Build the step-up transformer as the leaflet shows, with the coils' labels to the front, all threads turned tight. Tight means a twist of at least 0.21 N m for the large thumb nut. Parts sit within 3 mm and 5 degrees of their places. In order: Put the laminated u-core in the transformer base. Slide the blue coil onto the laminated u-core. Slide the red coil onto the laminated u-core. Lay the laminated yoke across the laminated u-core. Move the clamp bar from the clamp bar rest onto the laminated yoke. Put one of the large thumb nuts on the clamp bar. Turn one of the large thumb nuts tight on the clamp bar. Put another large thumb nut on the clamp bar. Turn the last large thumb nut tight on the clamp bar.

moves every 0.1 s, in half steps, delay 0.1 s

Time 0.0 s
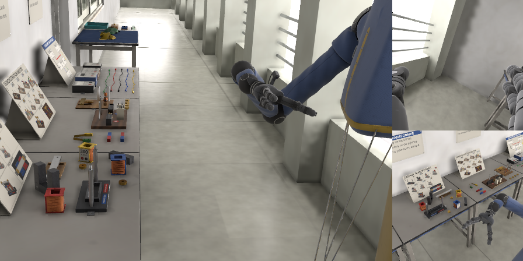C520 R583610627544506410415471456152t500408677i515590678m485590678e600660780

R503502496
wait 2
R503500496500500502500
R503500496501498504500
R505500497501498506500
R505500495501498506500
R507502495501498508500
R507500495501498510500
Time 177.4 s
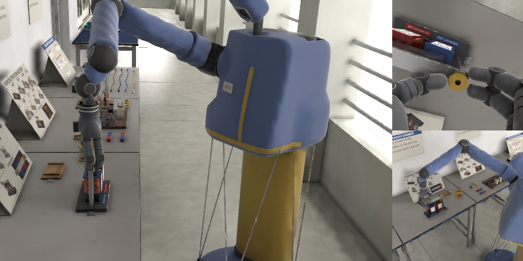C520 R422659602500600501563500422029t500474658i515525660m485525660e423541709

R504502500498400499500t500502500i500498500m500497500e526468492
R503502499498436499500t500504498i500497498m500497498
R504500498500512500500t500507496i500496497m500496497
R504502500500570500500t500512493i500492495m500492495
R504502500500592500500t500511494i500493497e476536501
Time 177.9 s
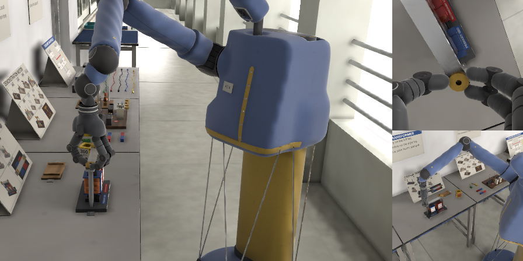C520 R422659602501600501584500446020t500477658i515520658m485520659e424539709

R504500500501598503500t500512495i500493498m500491497
R506498499501598503500
R504498498500598500500i500494499e483534497
R502500497500598500500t500511495i500495498m500491496
R498500496502580501500t500513494i500495498m500487495
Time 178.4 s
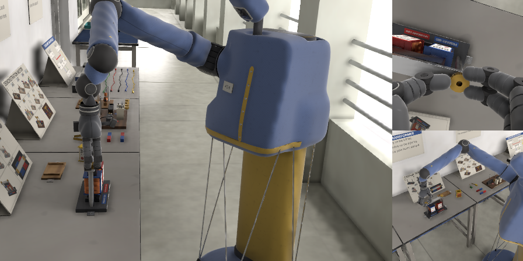C520 R423659603501600500513500401016t500479658i515514658m485521659e419548710

R495502497502544501500
Ri500499500m500485494
R494502499500506500500
hold
hold
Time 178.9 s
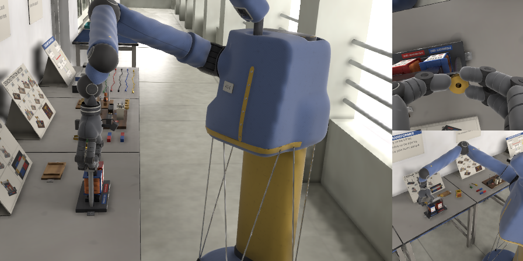C520 R424659602500600500487500401015t500479658i515512657m485522660e418550710

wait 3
R493502500500546500500i500501501
R493502500500584500500e489528495
R493502500500570500500
R490500501500534500500i500499499m500487495
hold
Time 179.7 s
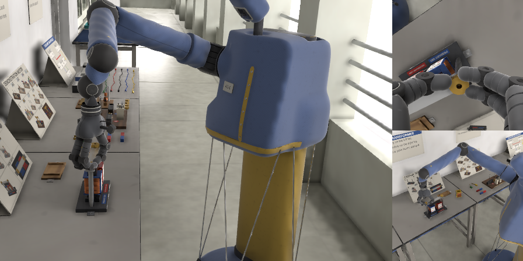C520 R424659602500600500449500414013t500480658i515509656m485522660e416553710

R491500504
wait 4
R491500504
hold
hold
R491500504501544498500
R491500504501584498500e490526496
R491500504500570500500t500514494m500484494
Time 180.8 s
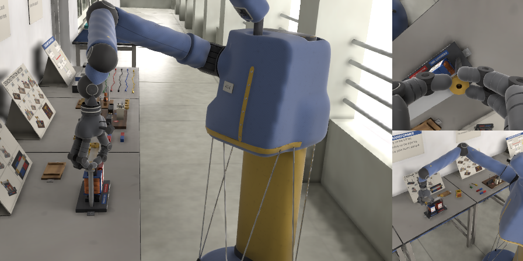C520 R424659602500600500427500432012t500481658i515507655m485523661e415556709

R491500506500532500500
Rt500514493i500503503m500482493
R491502506500506500500
hold
hold
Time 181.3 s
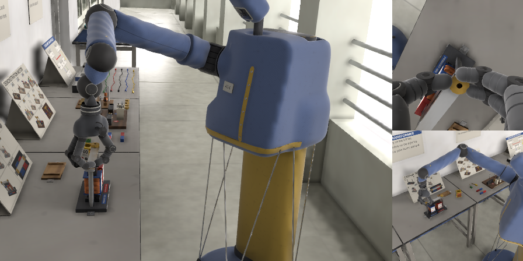C520 R424659601500600500419500441012t500481659i515506654m485524662e415556709

hold
Rt500514492i500504503m500481491
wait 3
Ri500505504
hold
hold
Rt500507496i500502502m500490496
Rt500499500i500500499m500499500
Rt500498500i500502500m500501500
Rt500498500i500504501m500503500
R495504509t500498500i500506502m500504500
Rt500493500i500516504m500507499
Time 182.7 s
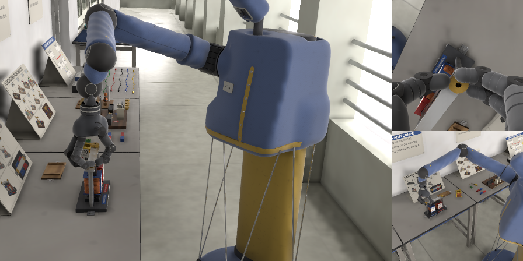C520 R424659601500600500418500442016t500477659i515505652m485526662e415556709

Rt500492501i500521507m500504499
Rt500495499i500526509m500500498
Rt500499499i500528510m500498499
Ri500526508
Ri500503502
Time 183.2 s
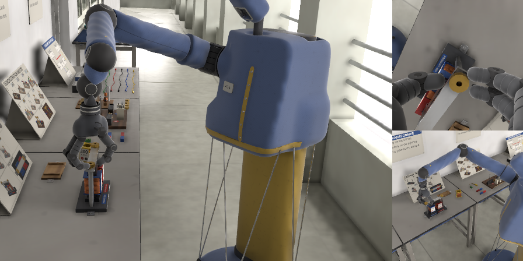C520 R423660603500600500418500443037t500470659i515532660m485529660e414557710

Ri500493499m500499500
hold
Ri500494499
hold
hold
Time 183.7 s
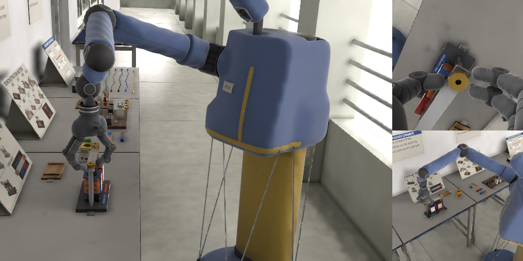C520 R423659602500600500418500443035t500471658i515528660m485528660e414557710

R503478499t500492502i500509504m500510504e515474495
R502452501t500489508i500511508m500512508e527442498
R494428510t500490508i500511508m500511508e537410509
R481422523e540400522
R462428542t500498502m500502502e520422540
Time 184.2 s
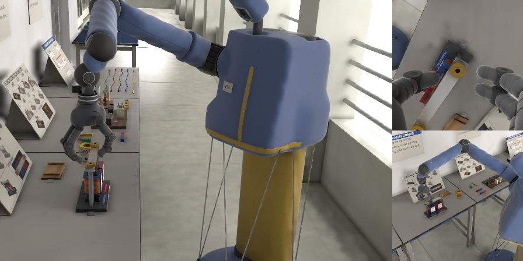C520 R420647605500600500418500443058t500460666i515540668m485540669e421540713

R446440561t500498501e496452556
R435460571t500499500e478476562
R433476571e475486560
R448492557
R466502540
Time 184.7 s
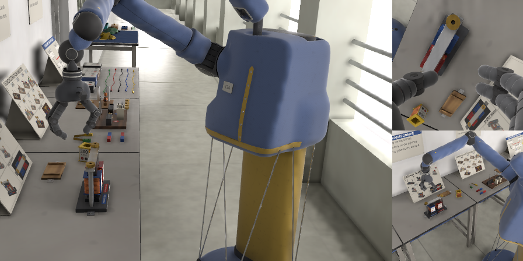C520 R404637621500600499418500443060t500458667i515540669m485541669e416532730

R483502520
hold
hold
hold
hold
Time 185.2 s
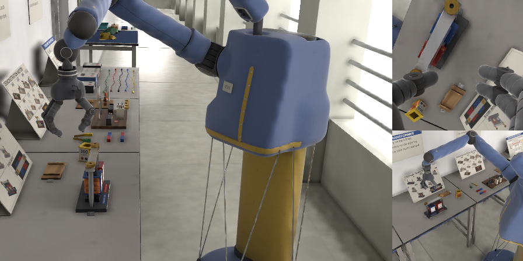C520 R402637624500600500418500443060t500459667i515540669m485541669e415532733

hold
hold
hold
hold
hold
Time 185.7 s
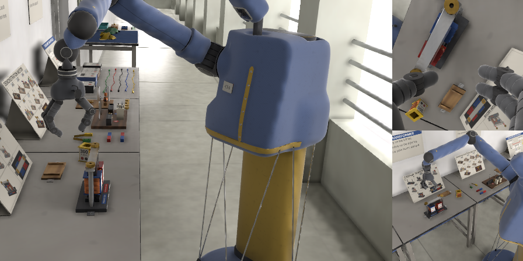C520 R402637624500600500418500443060t500459667i515540669m485541669e415532733

hold
hold
hold
hold
hold
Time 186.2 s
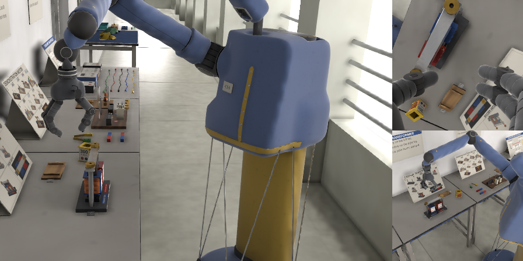C520 R402637624500600500418500443060t500459667i515540669m485541669e415532733

done
